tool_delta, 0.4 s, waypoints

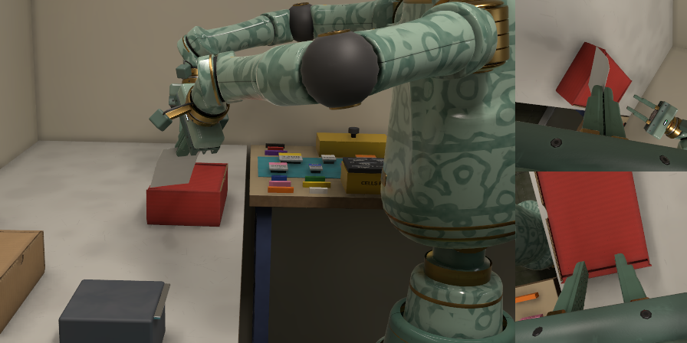R -129 338 1574, -1 93 -37, -100 0 3, 34. L -123 285 1267, -34 67 66, -31 -74 59, 0. Base. Camera 1260, 1 25 97, 100 -2 0

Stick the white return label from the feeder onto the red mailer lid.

R500500500500500500500 L429594615500463534501 B500500500
